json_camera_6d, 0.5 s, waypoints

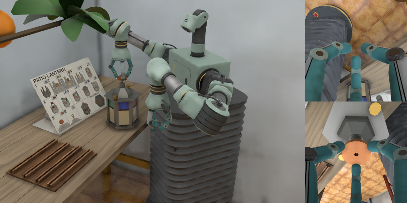R -152 -126 1645, -1 90 43, 95 15 -29, 44, tips 0 -30 146, 26 14 145, -26 15 145. L 18 98 1301, -1 90 43, -63 33 -70, 19, tips 0 18 146, 15 -9 146, -14 -9 147. Base. Camera 854, 1 -90 -43
{"right": {"position": [-0.152, -0.126, 1.645], "rotation": [0.324, -0.404, 0.855, 0.946, 0.152, -0.287], "gripper": 0.044, "thumb": [0.000, -0.030, 0.146], "index": [0.026, 0.014, 0.145], "middle": [-0.026, 0.015, 0.145]}, "left": {"position": [0.018, 0.098, 1.301], "rotation": [0.773, 0.283, -0.567, -0.634, 0.326, -0.702], "gripper": 0.019, "thumb": [0.000, 0.018, 0.146], "index": [0.015, -0.009, 0.146], "middle": [-0.014, -0.009, 0.147]}, "base": [0.000, 0.000, 0.000]}

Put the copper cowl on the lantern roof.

{"right": {"position": [-0.153, -0.114, 1.653], "rotation": [0.325, -0.403, 0.855, 0.946, 0.152, -0.287], "gripper": 0.029, "thumb": [0.000, -0.020, 0.142], "index": [0.012, 0.008, 0.140], "middle": [-0.012, 0.007, 0.140]}, "left": {"position": [0.018, 0.099, 1.301], "rotation": [0.773, 0.283, -0.567, -0.634, 0.326, -0.702], "gripper": 0.019, "thumb": [0.000, 0.018, 0.146], "index": [0.015, -0.009, 0.146], "middle": [-0.014, -0.008, 0.146]}, "base": [0.000, 0.000, 0.000]}
